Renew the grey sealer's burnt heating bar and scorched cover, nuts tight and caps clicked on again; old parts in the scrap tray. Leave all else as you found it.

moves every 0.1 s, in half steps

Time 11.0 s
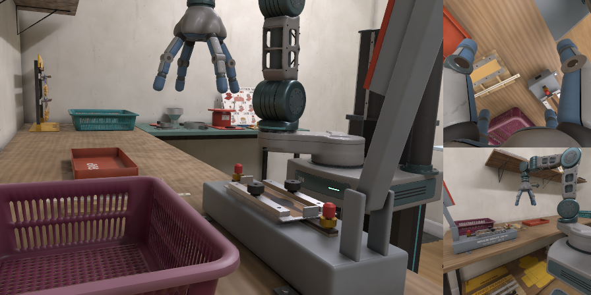C509 R486498452500600500554500416160t500407658i593500658m500593658r407500658e536440504

hold
R500494500
R500482500e500482500
R500466500e500464500
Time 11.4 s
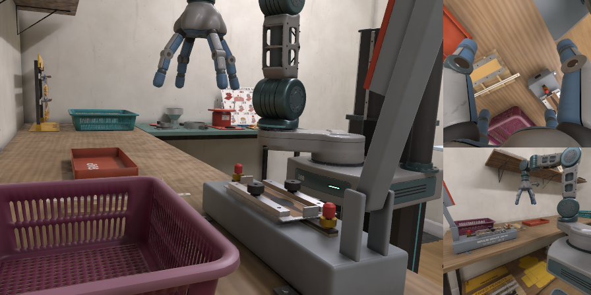C509 R486495452500600500554500416160t500407658i593500658m500593658r407500658e536439503

R500454500e500456500
R500450500e500458498
R500452500e500458498
R500458500e500458500
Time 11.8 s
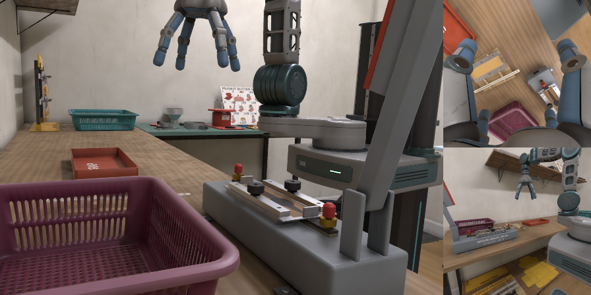C509 R486485452500600500554500416160t500407658i593500658m500593658r407500658e536429503

R500462500e500458500
R500472500e500458502
R500486500
hold
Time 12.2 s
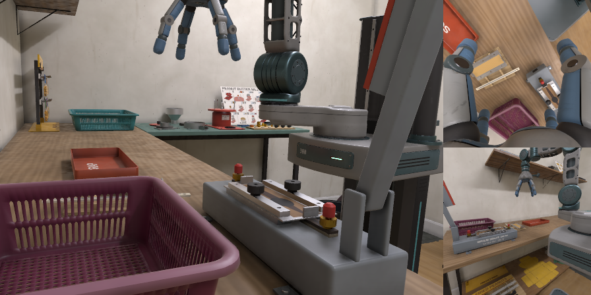C509 R486480452500600500554500416160t500407658i593500658m500593658r407500658e536421504

R500500500
hold
hold
R511510484500528500500t500512500i488500500m500488500r512500500
R523520466500558500500
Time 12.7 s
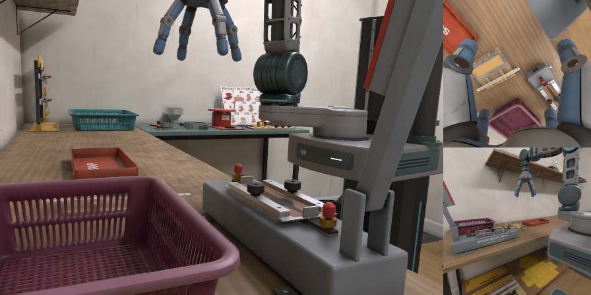C509 R487481451500600500547500412160t500410658i591500658m500591658r409500658e536422503

R532530451500580500500t500511499i489500499m500489499r511500499
R537534444500592500500t500510499i490500499m500490499r510500499
R540536442500600500500t500511500i489500500m500489500r511500500
R540538440500602500500t500513500i488500500m500488500r512500500
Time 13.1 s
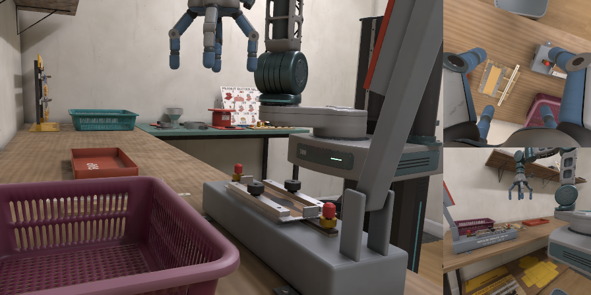C509 R495488439500600501482500402131t500426657i576500657m500576657r424500657e537422497

R540538440498602500500t500513500i488500500m500488500r512500500
R540536442498602500500t500512500i488500500m500488500r512500500
R542536443498602500500t500512500i488500500m500488500r512500500
R540538440500602500500t500512500i488500500m500488500r512500500
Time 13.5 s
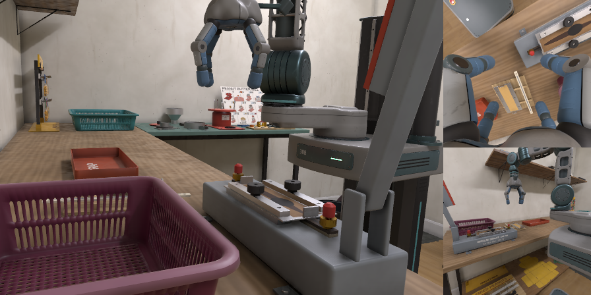C509 R503496427500600500419500441101t500441657i562500658m500562658r438500658e538422489

R540538440500602500500t500512500i488500500m500488500r512500500e499500455
R540536440498600500500t500512500i488500500m500488500r512500500
R540536442498600500500t500512500i488500500m500488500r512500500
R540536440498602500500t500512500i488500500m500488500r512500500
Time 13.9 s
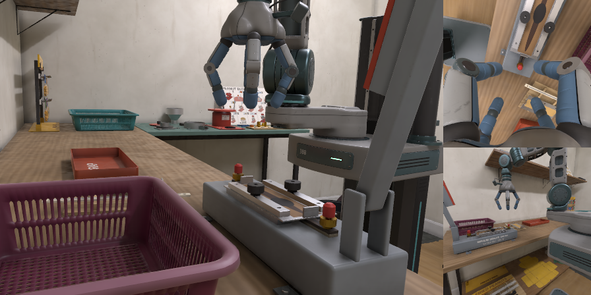C509 R512504414500600501401500513072t500456657i548500658m500548658r452500658e539422478

R540538440498602500500t500512500i488500500m500487500r512500500
R540538442498602500500t500512500i487500500m500487500r513500500
R540538442500602500500t500505500i487500500m500487500r513500500
R539540444500600500500t500504500i494500500m500494500r506500500
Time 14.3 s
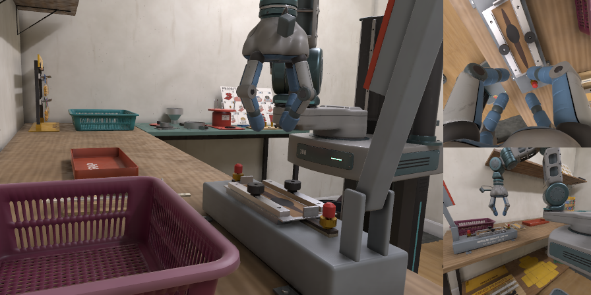C509 R521513401501600501438500578044t500470658i533500658m500533658r467500658e541423465

R536548450500584502500t500501500
R531552457500564502500t500507498i493500497m500493497r507500497
R520550471498536500500t500501500i498500500m500498500r502500500
R509540485498512500500t500504498i492500497m500492497r508500497
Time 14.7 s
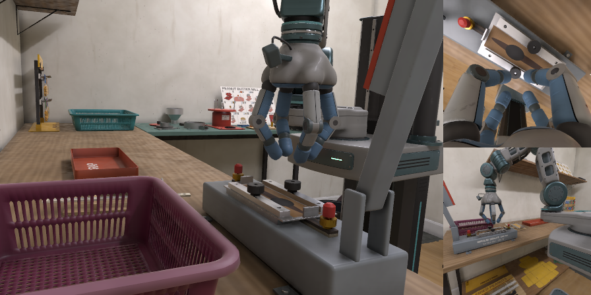C509 R527522392500600501480499598035t500474657i528500657m500528657r472500657e544424453

R503522496t500498501i501500501m500501501r499500501
hold
hold
hold
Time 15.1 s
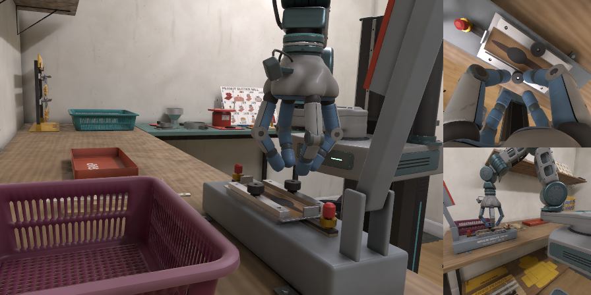C509 R528527391500600500482500598035t500473657i527500657m500527657r473500657e543425451

hold
hold
R498512500500516500500t500501500i499500500m500499500r501500500
R498524500500528500500
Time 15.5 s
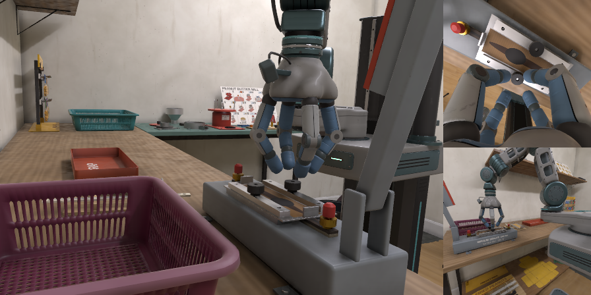C509 R528528391500600500486500599036t500473658i528500657m500527657r472500657e543425451

R498526500500522500500
R500522500500512500500
R500518500
R500516500
